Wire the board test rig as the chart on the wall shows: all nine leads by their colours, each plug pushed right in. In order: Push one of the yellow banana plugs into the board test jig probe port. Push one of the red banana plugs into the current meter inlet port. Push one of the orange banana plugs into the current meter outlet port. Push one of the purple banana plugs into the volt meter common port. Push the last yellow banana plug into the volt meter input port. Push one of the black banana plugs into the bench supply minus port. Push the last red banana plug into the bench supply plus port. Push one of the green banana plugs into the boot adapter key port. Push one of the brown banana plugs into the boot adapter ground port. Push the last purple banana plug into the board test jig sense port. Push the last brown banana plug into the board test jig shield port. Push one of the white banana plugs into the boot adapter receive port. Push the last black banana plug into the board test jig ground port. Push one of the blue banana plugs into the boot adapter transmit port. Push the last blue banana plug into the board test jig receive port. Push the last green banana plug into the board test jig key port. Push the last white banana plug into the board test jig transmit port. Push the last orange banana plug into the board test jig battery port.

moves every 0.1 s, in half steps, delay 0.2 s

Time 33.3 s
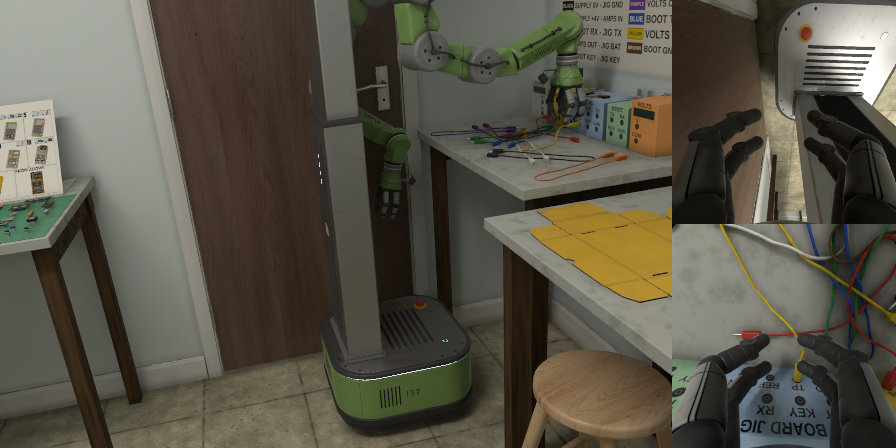C521 R662597685501600501468499595030t518477647i518523646m482523646r482477647e591550660 L526676739476597495518500402050t518533646i518467646m482467646r482533646e485563740

R502500384498492501500
R503502385498494501500
R503502385498494501500
R500500384498494501500
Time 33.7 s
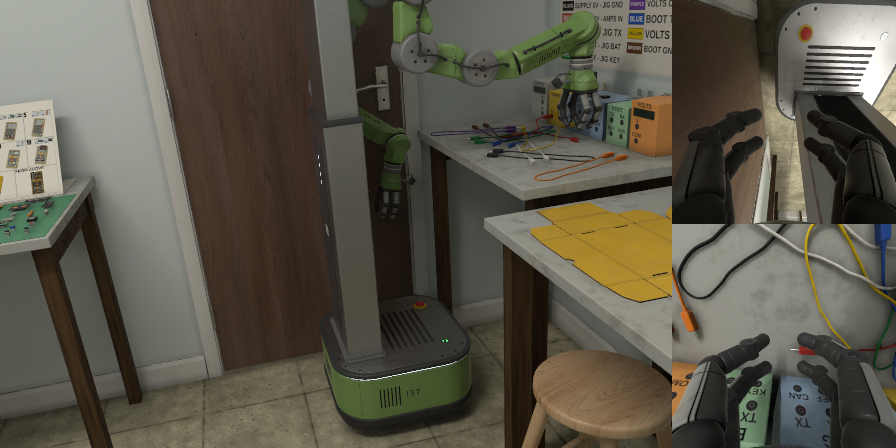C521 R662597661500600501463499593030t518477647i518523646m482523646r482477647e588550651 L526676739476597496518500402050t518533646i518467646m482467646r482533646e485563740

R501500386497494499500
R500508391497492499500
R501518402498492501500
R500532439
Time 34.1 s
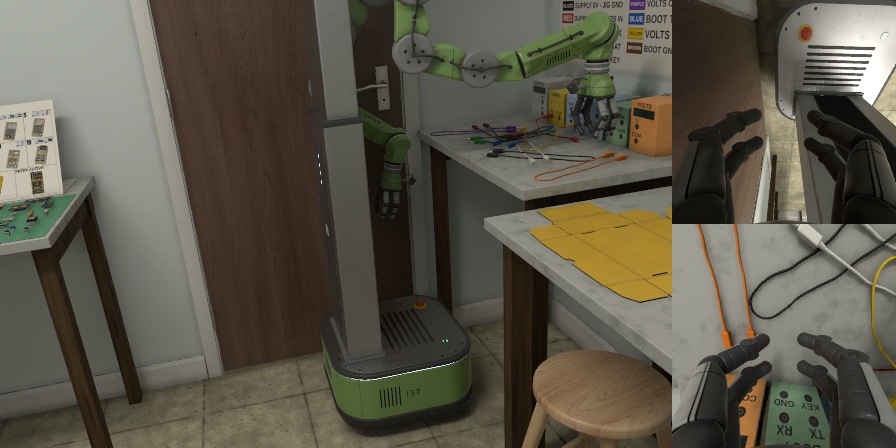C521 R663598637500600501459499591030t518477647i518523646m482523646r482477647e587549643 L526676739476597496518500402050t518533646i518467646m482467646r482533646e485563740

R500540474497498499500
R498528496497498499500
hold
hold
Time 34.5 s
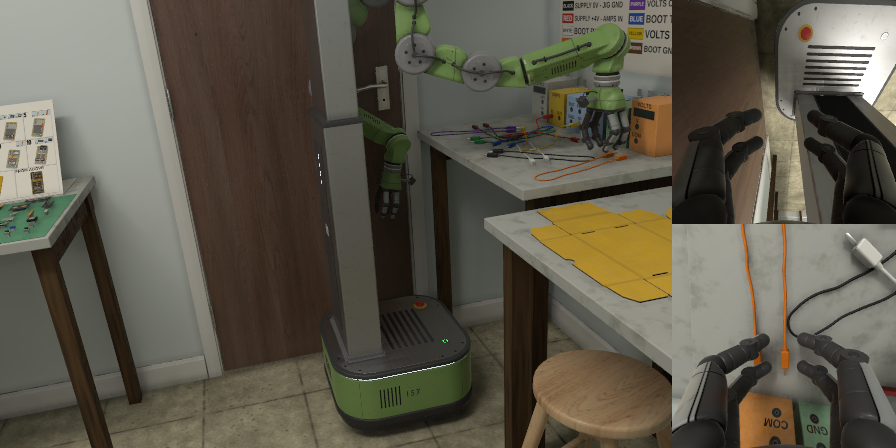C521 R663605625500600500455499589030t518477647i518523646m482523646r482477647e588551638 L526676739476597496518500402050t518533646i518467646m482467646r482533646e485563740

R498498501
hold
hold
hold
R498498501
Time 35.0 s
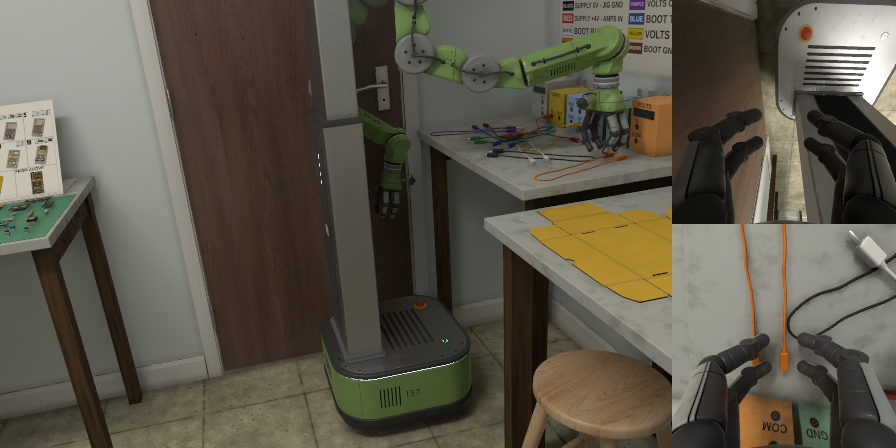C521 R663605626500600500455500589030t518477647i518523646m482523646r482477647e588551638 L526676739476597496518500402050t518533646i518467646m482467646r482533646e485563740

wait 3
R512498508500502500500t500505500i500496500m500496500r500505500
R523502514500504500500t500508498i500490497m500490497r500511497
R518512512500504500500t500502500i500499500m500499500r500502500
R506524504t500503499i500496499m500496499r500505499
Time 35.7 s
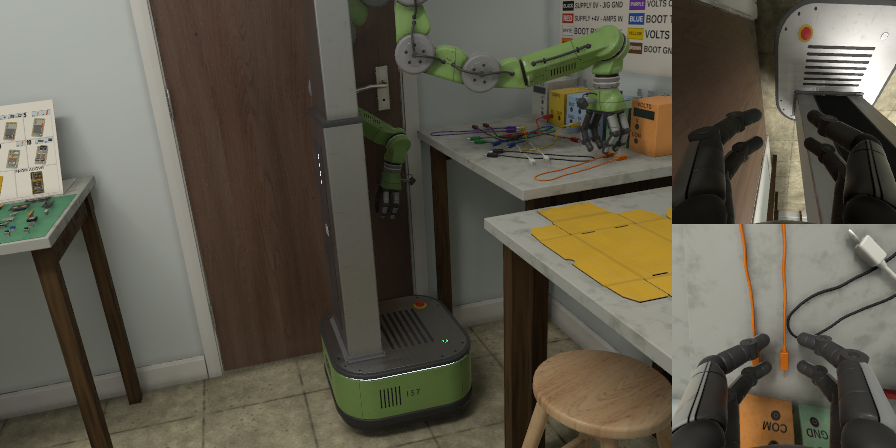C521 R664605626500600500456500590028t518478647i518522646m482522646r482478647e589551638 L526676739476597496518500402050t518533646i518467646m482467646r482533646e485563740

R498524501t500511496i500485494m500485494r500515494
R497516499t500501500i500498500m500498500r500502500
R488506497t500496502i500505503m500505503r500494503
R479504492t500493503i500509504m500508504r500491504
